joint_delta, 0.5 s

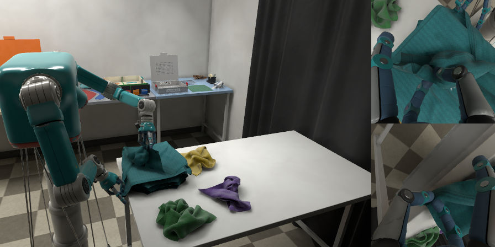R joints 10 26 -78 104 -21 -75 85, 264 -112 807, 57 3 -82, 82 3 57, 0, tips 0 -7 120, 75 0 122, 0 5 119, -77 0 121. L joints 52 22 -61 84 75 -68 61, 416 -9 968, -11 -46 -88, -99 0 12, 0, tips 0 8 121, 75 0 122, 0 -6 119, -75 0 122. Torso joints 625. Base. Camera 168 -1213 1615, 32 86 -39, 94 -34 3

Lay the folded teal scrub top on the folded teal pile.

R495511505553513459477500t500517488i500500500m500477482r502500501 L499502501500502500497499t500483488i500500500m500523481r499500500 B500500500
